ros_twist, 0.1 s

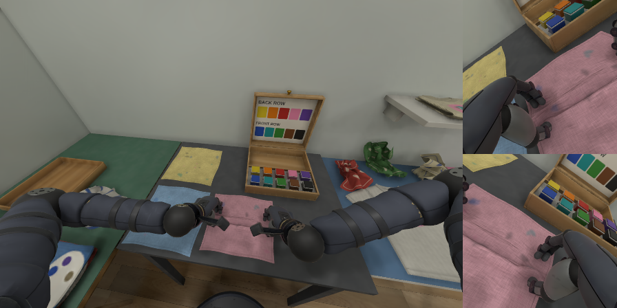R 382 -99 815, 3 16 -99, 100 -3 3, 34, tips 16 26 123, 23 73 125, 7 77 124, -9 40 61, -21 40 55. L 396 87 815, 0 -16 -99, -99 13 -2, 31, tips 16 -28 123, 23 -73 124, 6 -76 124, -10 -40 61, -21 -40 55. Base. Head 5 42. Camera 134 7 1371, 74 7 -67, 9 -100 0

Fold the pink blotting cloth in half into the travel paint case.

right_twist: {linear: {x: 0.000, y: 0.000, z: 0.000}, angular: {x: 0.00, y: 0.00, z: 0.00}}
right_gripper: {position: 0.040}
right_thumb: {thumb_x: -0.001, thumb_y: -0.046, thumb_z: 0.009}
right_index: {index_x: 0.002, index_y: 0.022, index_z: 0.000}
right_middle: {middle_x: 0.003, middle_y: 0.026, middle_z: 0.014}
right_ring: {ring_x: 0.010, ring_y: 0.000, ring_z: 0.011}
right_little: {little_x: -0.002, little_y: 0.001, little_z: 0.023}
left_twist: {linear: {x: 0.000, y: 0.000, z: 0.000}, angular: {x: 0.00, y: 0.00, z: 0.00}}
left_gripper: {position: 0.038}
left_thumb: {thumb_x: -0.011, thumb_y: 0.051, thumb_z: 0.018}
left_index: {index_x: -0.001, index_y: -0.026, index_z: 0.009}
left_middle: {middle_x: 0.002, middle_y: -0.036, middle_z: 0.009}
left_ring: {ring_x: 0.000, ring_y: 0.010, ring_z: 0.012}
left_little: {little_x: -0.002, little_y: -0.001, little_z: 0.019}
cmd_vel: {linear: {x: 0.000, y: 0.000}, angular: {z: 0.00}}
head: {pan: 0.00, tilt: 0.00}
